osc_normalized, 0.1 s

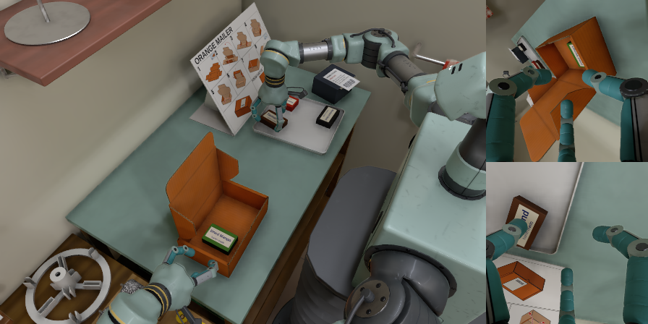R 509 -360 97, 0 1 -100, 17 99 1, 82, tips 0 -60 147, 37 22 147, -38 22 147. L 404 199 159, 3 -79 -62, -2 61 -79, 44, tips 0 30 146, 26 -15 147, -26 -15 146. Base. Camera 137 451 933, 33 -55 -76, -86 -51 -1

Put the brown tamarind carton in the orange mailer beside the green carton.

[0.039, -0.078, -0.056, 0.000, 0.000, 0.000, -0.16, 0.000, 0.000, 0.000, 0.000, 0.000, 0.000, 0.000, 0.000, 0.000, 0.000, 0.000, 0.000, 0.000, 0.000, 0.000, 0.38, 0.000, 0.000, 0.000, 0.000, 0.000, 0.000, 0.000, 0.000, 0.000, 0.000, 0.000, 0.000]
